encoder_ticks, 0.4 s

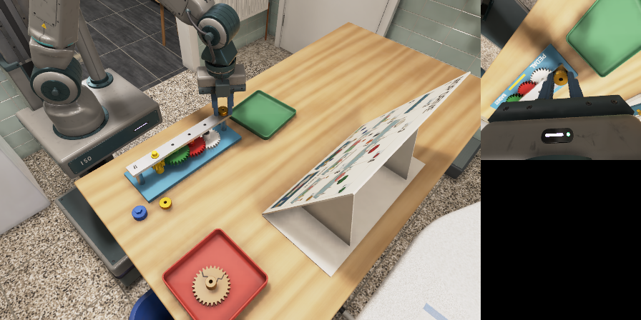R joints -57 19 -33 106 12 58 60, 457 235 87, 0 1 -100, 65 76 1, 25. Torso joints 421. Base. Camera 885 -177 617, -41 47 -78, 74 68 1
1395,2262,1676,3253,2187,2712,2734,25,421,0,0,2048

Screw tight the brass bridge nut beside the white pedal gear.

1312,2286,1567,3255,2246,2721,3269,0,421,0,0,2048
